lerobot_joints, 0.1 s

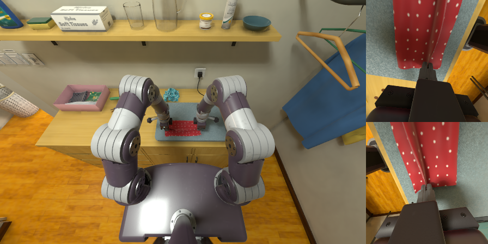R joints -12 31 35 92 -1 22 -77, 429 -112 946, 1 -1 -100, 100 0 1, 3. L joints -12 31 35 94 0 21 -78, 425 113 946, 1 0 -100, -100 0 -1, 2. Torso joints 816. Base. Head 0 57. Camera 13 0 1678, 54 0 -84, 0 -100 0
{"right_j1.pos": -12.1, "right_j2.pos": 31.1, "right_j3.pos": 34.8, "right_j4.pos": 92.3, "right_j5.pos": -1.3, "right_j6.pos": 21.5, "right_j7.pos": -76.9, "right_grip.pos": 3, "left_j1.pos": -11.9, "left_j2.pos": 30.5, "left_j3.pos": 34.8, "left_j4.pos": 93.5, "left_j5.pos": -0.3, "left_j6.pos": 20.6, "left_j7.pos": -77.7, "left_grip.pos": 2, "t1.pos": 815.7, "forward.pos": 0.0, "left.pos": 0.0, "turn_left.pos": 0.0, "pan.pos": 0.1, "tilt.pos": 57.3}

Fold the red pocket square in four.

{"right_j1.pos": -12.1, "right_j2.pos": 30.9, "right_j3.pos": 34.9, "right_j4.pos": 92.5, "right_j5.pos": -1.3, "right_j6.pos": 21.4, "right_j7.pos": -76.8, "right_grip.pos": 2, "left_j1.pos": -11.9, "left_j2.pos": 30.3, "left_j3.pos": 35.0, "left_j4.pos": 93.8, "left_j5.pos": -0.3, "left_j6.pos": 20.5, "left_j7.pos": -77.7, "left_grip.pos": 3, "t1.pos": 815.7, "forward.pos": 0.0, "left.pos": 0.0, "turn_left.pos": 0.0, "pan.pos": 0.1, "tilt.pos": 57.3}
